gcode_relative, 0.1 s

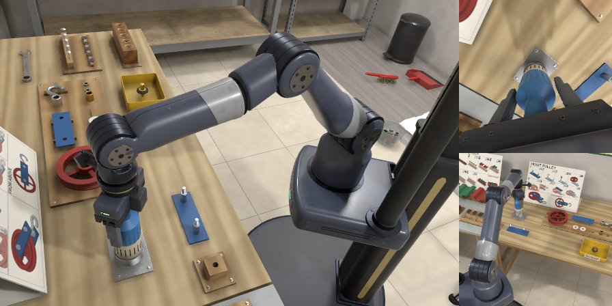R 518 407 907, 0 -1 -100, -4 -100 1, 68. Base. Camera 292 831 1543, 7 -74 -67, -98 -19 10

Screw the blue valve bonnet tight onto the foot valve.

G91 G1 X0.0 Y0.0 Z0.0 A0.0 B0.0 C8.1 S68.1
